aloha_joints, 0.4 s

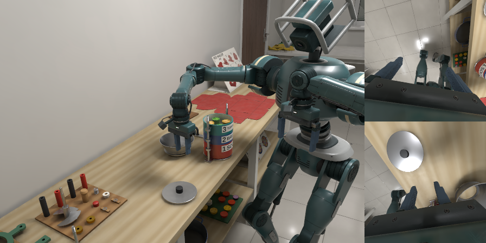R joints 94 41 -98 87 -86 85 33, 517 -210 938, -1 1 -100, 23 -97 -1, 44. L joints 104 49 -80 130 -69 100 -97, 314 161 1061, 0 0 -100, 0 -100 0, 110. Torso joints 379. Base. Camera 1077 687 1526, -49 -78 -40, -83 55 -5
[1.818, 0.860, -1.391, 2.264, -1.209, 1.743, -1.689, 1.00, 1.648, 0.710, -1.709, 1.526, -1.495, 1.480, 0.577, 0.40, 0.379, 0.000, 0.000, 0.000]

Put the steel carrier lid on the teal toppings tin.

[1.817, 0.860, -1.391, 2.266, -1.209, 1.742, -1.688, 1.00, 1.553, 0.392, -1.745, 1.119, -1.505, 1.392, 0.549, 0.40, 0.380, 0.000, 0.000, 0.000]
